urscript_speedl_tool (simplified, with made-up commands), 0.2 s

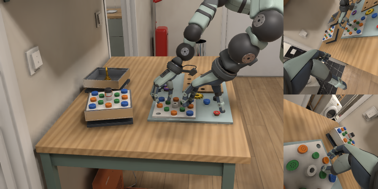R 57 512 1106, 0 100 0, -97 0 -25, 33, tips 13 17 105, 20 63 105, 6 63 105, -8 34 55. L 153 381 769, 0 100 0, 81 1 -59, 81, tips 13 10 103, 18 -89 104, 3 -89 105, -11 -90 102. Base. Camera 563, -2 40 91, 100 5 0

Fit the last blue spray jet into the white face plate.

right: speedl(in_tool([0.029, -0.210, -0.013, 0.00, 0.00, 0.00]), a=5)
right: rq_move(144)
right: set_thumb([-0.001, -0.009, -0.007])
right: set_index([0.000, 0.000, 0.000])
right: set_middle([0.000, 0.000, 0.000])
right: set_ring([0.000, 0.000, 0.000])
left: speedl(in_tool([0.002, 0.002, -0.002, 0.00, 0.00, 0.00]), a=5)
left: rq_move(0)
left: set_thumb([0.000, 0.000, 0.000])
left: set_index([0.000, 0.000, 0.000])
left: set_middle([0.000, 0.000, 0.000])
left: set_ring([0.000, 0.000, 0.000])
set_base([0.000, 0.000, 0.00])
